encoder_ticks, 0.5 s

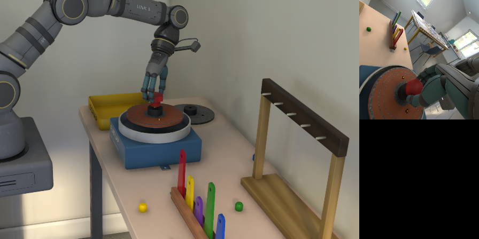R joints -18 41 -8 67 -12 105 151, 477 35 163, 0 0 -100, -77 -64 0, 39, tips 13 13 104, 18 65 105, 4 63 106. Torso joints 544. Base. Camera -46 -1359 742, 36 84 -40, 93 -37 5
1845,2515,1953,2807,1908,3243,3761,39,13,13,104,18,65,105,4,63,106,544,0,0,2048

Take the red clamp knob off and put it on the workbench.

1798,2240,2012,3218,1596,2808,3289,22,14,31,101,18,52,103,3,57,104,544,0,0,2048
